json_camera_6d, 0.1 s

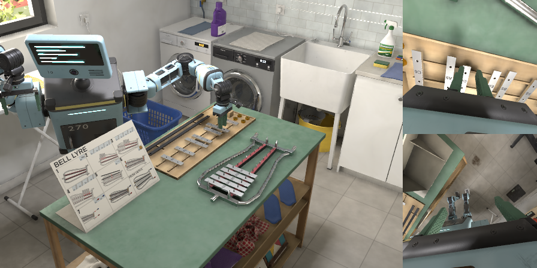R -705 -97 1637, 0 86 52, -96 15 -25, 110. L 109 -47 2140, 1 86 51, -59 42 -69, 27. Base. Camera 1145, 0 -86 -51
{"right": {"position": [-0.705, -0.097, 1.637], "rotation": [0.286, 0.495, -0.821, -0.958, 0.145, -0.246], "gripper": 0.110}, "left": {"position": [0.109, -0.047, 2.140], "rotation": [0.806, 0.297, -0.512, -0.592, 0.417, -0.690], "gripper": 0.027}, "base": [0.000, 0.000, 0.000]}

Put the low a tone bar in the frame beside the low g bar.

{"right": {"position": [-0.705, -0.098, 1.637], "rotation": [0.286, 0.494, -0.821, -0.958, 0.145, -0.247], "gripper": 0.110}, "left": {"position": [0.097, -0.067, 2.190], "rotation": [0.806, 0.301, -0.510, -0.592, 0.418, -0.690], "gripper": 0.027}, "base": [0.000, 0.000, 0.000]}
